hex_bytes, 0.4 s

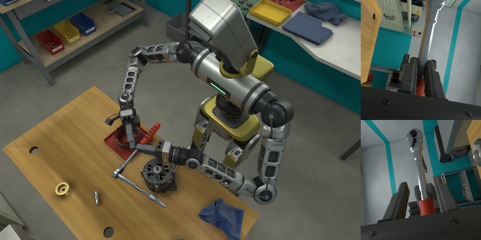R -188 844 490, 22 0 -98, 0 100 0, 40. L -153 845 465, -98 0 21, 0 -100 0, 13. Base. Camera 1176, 0 82 58, 100 0 0

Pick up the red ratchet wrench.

80F7FFA51800800800A38800800800800800800FFF800800800
